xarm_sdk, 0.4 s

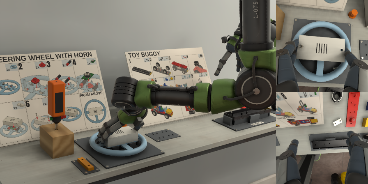R 618 -140 193, 14 5 -99, 30 -95 0, 126, tips 0 -75 146, 12 74 147, -12 74 147. L 381 397 46, 55 17 -82, 28 -96 0, 110, tips 0 63 146, 12 -64 147, -12 -64 147. Base. Camera -692 721 524, 90 -32 -28, -31 -95 7
right.set_servo_cartesian([618.5, -139.8, 193.0, -179.9, -8.5, 17.6])
right.set_gripper_position(850)
right.move_thumb(0.0, -74.8, 145.6)
right.move_index(11.5, 73.6, 146.7)
right.move_middle(-11.5, 73.6, 146.7)
left.set_servo_cartesian([380.7, 397.1, 45.8, -179.9, -35.0, 16.5])
left.set_gripper_position(742)
left.move_thumb(0.0, 62.9, 145.8)
left.move_index(11.5, -64.3, 147.0)
left.move_middle(-11.5, -64.3, 146.9)
base.move(0.0, 0.0, 0.0)

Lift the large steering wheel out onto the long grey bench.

right.set_servo_cartesian([618.4, -139.5, 193.1, -179.9, -8.6, 17.6])
left.set_servo_cartesian([380.4, 398.5, 59.5, -179.8, -35.1, 16.3])
left.set_gripper_position(643)
left.move_thumb(0.0, 34.7, 147.8)
left.move_index(11.5, -40.5, 149.9)
left.move_middle(-11.5, -40.2, 149.8)
base.move(0.0, 0.1, 0.0)
